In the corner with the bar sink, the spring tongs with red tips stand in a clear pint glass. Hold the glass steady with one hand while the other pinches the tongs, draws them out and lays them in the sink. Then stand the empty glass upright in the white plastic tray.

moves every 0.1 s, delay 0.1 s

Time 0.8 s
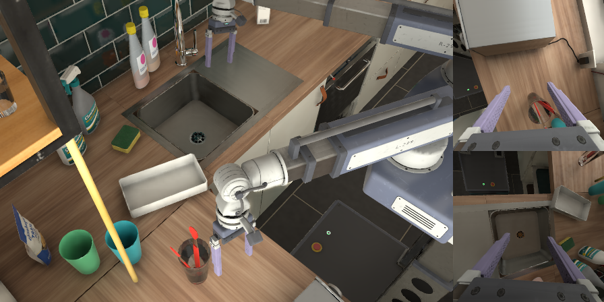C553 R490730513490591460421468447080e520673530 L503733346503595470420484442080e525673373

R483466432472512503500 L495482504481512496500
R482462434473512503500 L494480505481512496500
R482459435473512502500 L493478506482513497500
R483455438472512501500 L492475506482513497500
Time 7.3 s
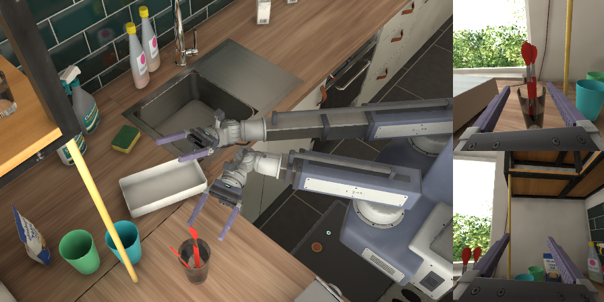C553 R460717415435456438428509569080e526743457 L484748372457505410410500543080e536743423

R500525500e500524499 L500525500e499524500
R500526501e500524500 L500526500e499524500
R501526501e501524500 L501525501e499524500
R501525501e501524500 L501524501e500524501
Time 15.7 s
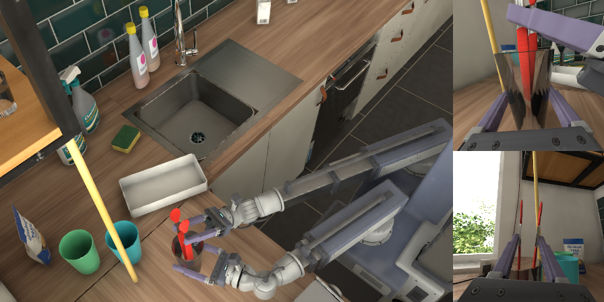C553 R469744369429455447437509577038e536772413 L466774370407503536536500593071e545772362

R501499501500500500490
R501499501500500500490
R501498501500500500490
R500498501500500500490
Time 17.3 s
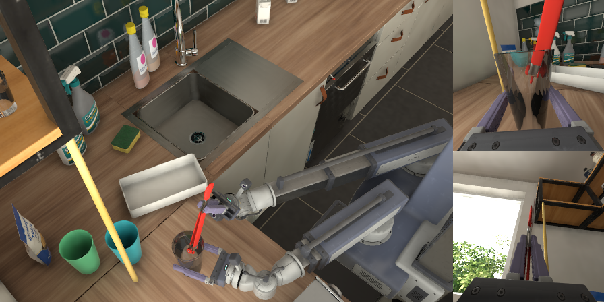C553 R485721378465419453424494565009e531772417 L466774370407503536536500593071e545772362

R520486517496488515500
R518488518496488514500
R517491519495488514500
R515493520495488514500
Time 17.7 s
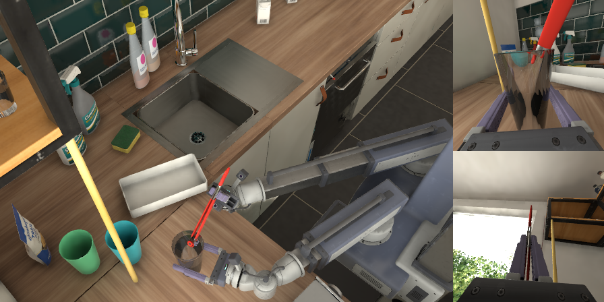C553 R493717385490412454417482553009e523772421 L466774370407503536536500593071e545772362

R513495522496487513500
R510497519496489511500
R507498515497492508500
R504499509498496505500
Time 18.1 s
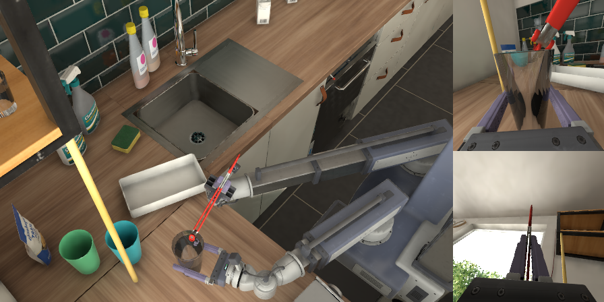C553 R497715392512410459413470540009e515772425 L466774370407503536536500593071e545772362

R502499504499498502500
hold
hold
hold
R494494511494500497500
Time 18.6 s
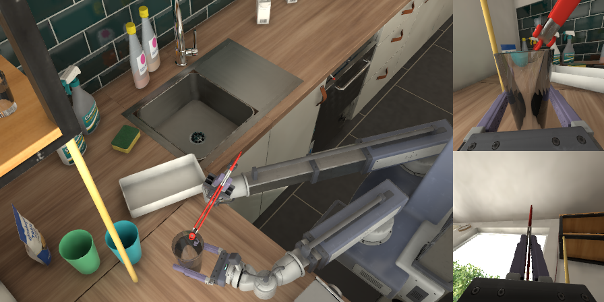C553 R498715393516410460413468538009e512772426 L466774370407503536536500593071e545772362

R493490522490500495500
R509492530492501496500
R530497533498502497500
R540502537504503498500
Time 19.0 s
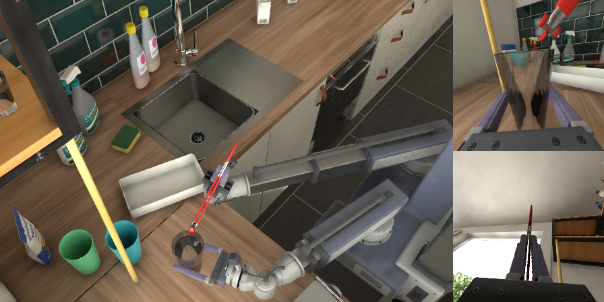C553 R497713400512406468412475540009e514772427 L466774370407503536536499593071e545772362

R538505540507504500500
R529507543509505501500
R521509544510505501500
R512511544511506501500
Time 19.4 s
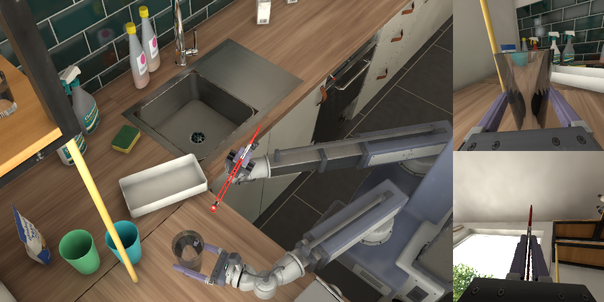C553 R512715416509409460414473543009e531772446 L466774370407503536536500593071e545772362

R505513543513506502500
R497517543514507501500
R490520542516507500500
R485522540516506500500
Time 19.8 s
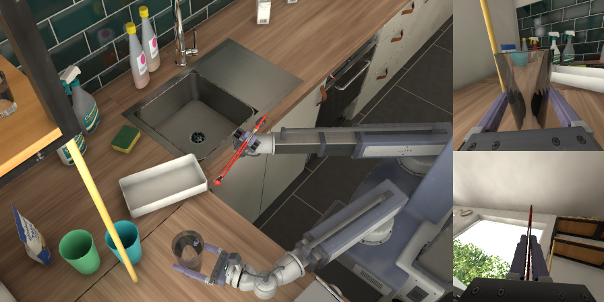C553 R514721433505418443418464544009e536772469 L466774370407504536536500593071e545772362

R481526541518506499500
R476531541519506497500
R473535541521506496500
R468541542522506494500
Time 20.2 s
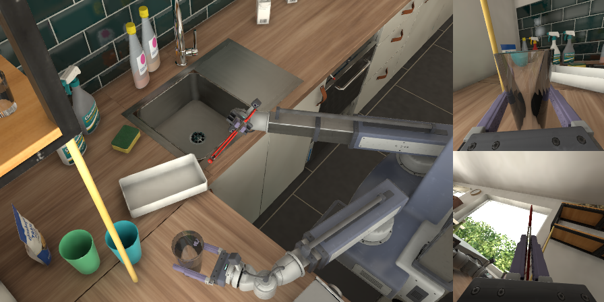C553 R506731449498435424421454541009e532772493 L466774370407504536536500593071e545772362

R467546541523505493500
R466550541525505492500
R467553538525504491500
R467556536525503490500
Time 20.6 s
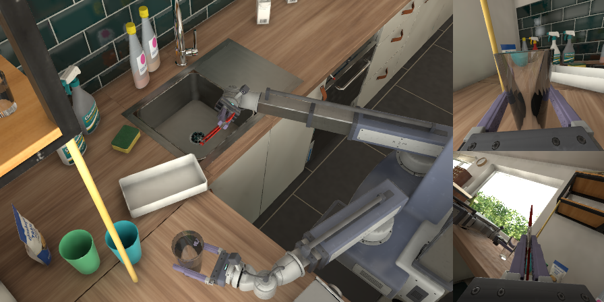C553 R493749465487464408419449531009e525772516 L466774370407504536536500593071e545772362

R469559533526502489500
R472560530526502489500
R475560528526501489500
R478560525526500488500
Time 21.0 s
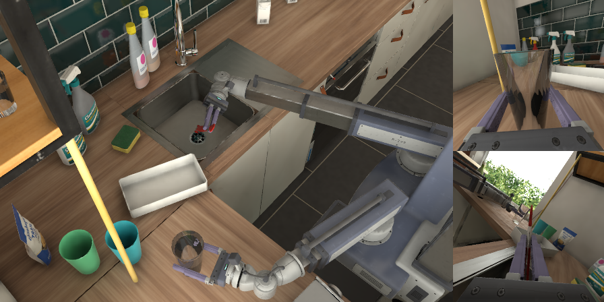C553 R480772479481500402413453516009e515772531 L466774370407504536536500593071e545772362

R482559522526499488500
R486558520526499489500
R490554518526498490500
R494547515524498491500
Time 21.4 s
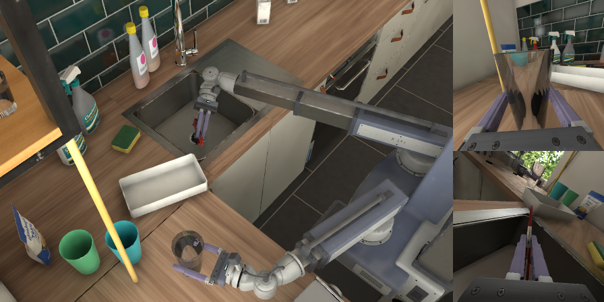C553 R472795488485538409406465501009e505772536 L466774370407504536536500593071e545772362

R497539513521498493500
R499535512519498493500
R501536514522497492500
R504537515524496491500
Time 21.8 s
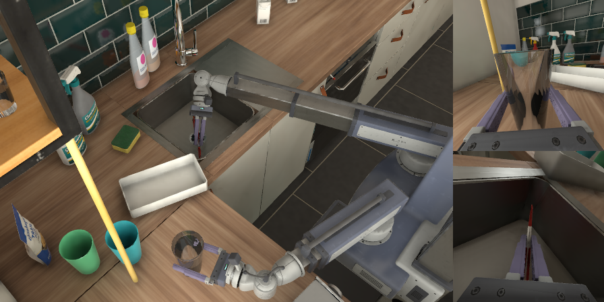C553 R470812494493565424403477489009e498772533 L466774370407504536536500593071e545772362

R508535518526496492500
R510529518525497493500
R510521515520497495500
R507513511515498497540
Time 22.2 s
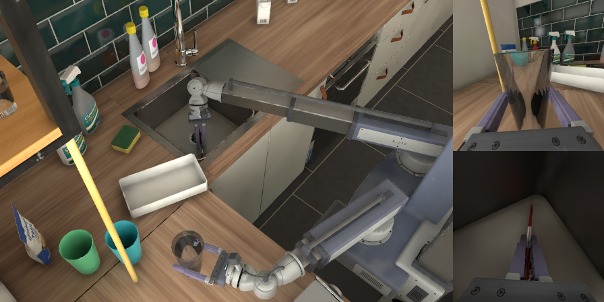C553 R473826500505587451403494479009e494772524 L466774370407504536536499593071e545772362

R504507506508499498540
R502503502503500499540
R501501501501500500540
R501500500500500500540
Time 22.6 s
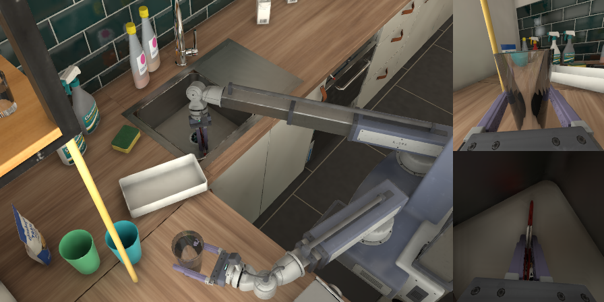C553 R474830503509592463403500477017e493772520 L466774370407504536536500593071e545772362

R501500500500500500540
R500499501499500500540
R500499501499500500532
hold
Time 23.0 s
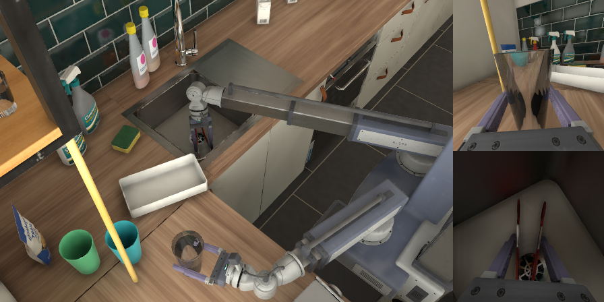C553 R475830503508593463403500477053e494772519 L466774370407504536536500593071e545772362

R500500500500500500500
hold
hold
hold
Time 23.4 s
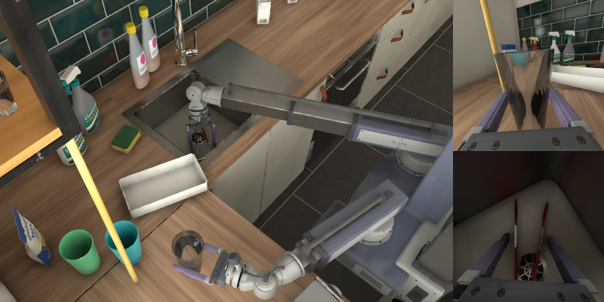C553 R474830503509593463403500477080e493772519 L466774370407504536536500593071e545772362

hold
R501499501
R501494501e501495501 L501493501e500495500
R501486501e501487500 L501485501e500487500
R501476500e500479501 L501475501e500479500
R501470500e500476503 L501470500e500476500
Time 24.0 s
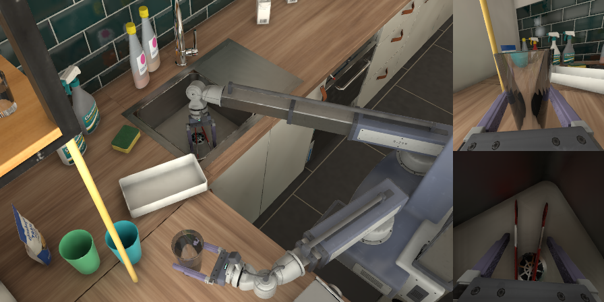C553 R474828503509593463403500477080e493770520 L466772370407503536536500593071e545770362

R501468501e499475503 L501468501e500475500
R500471501e500476502 L501470501e500476500
R500475501e501477498 L501475501e500477500
R501484500e501483497 L501485500e500483500
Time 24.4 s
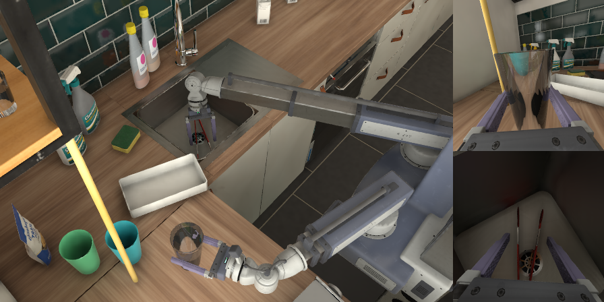C553 R474817503509592462403500477080e493759520 L466761370407502536536500593071e545759362

hold
hold
R500500501
L501498501
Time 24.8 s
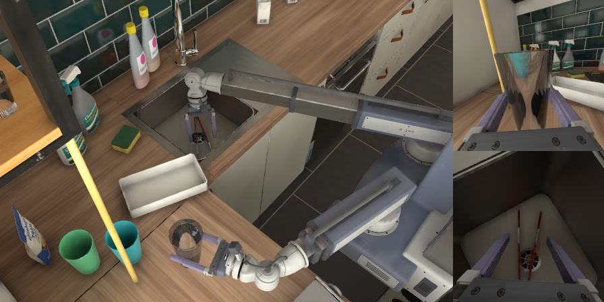C553 R474813503509593463403500477080e494755519 L466758370407503536536500593071e545755362

hold
R501498499499500500500 L500497504
R501495495496501501500 L497495514501503501500
R501491489492503501500 L493493528501506502500
